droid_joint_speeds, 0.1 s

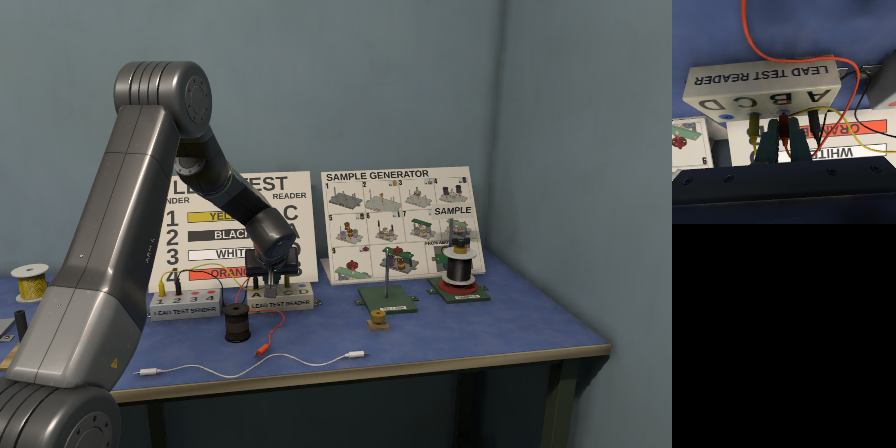R joints -26 49 72 46 23 -60, 677 325 66, 46 54 -71, -76 65 0, 11. Torso joints 395. Base. Camera -83 -516 535, 73 62 -29, 65 -76 0

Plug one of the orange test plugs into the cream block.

[0.00, 0.04, -0.01, -0.01, -0.01, 0.00, 1.00, -0.001, 0.000, 0.000, 0.00]
